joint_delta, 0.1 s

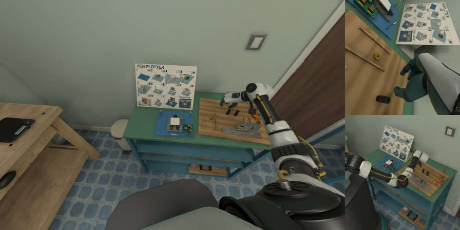R joints 21 52 82 76 -70 -70, 515 -501 108, 30 -18 -94, 57 82 3, 18, tips 15 23 124, 15 70 126, 7 43 75, -10 40 66, -21 39 60. Torso joints 358. Base. Head -15 48. Camera 81 -26 655, 62 -17 -76, -26 -97 0

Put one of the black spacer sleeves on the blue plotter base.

R563496398493479445501t500500500i500500500r500500500l500500500 B500500500
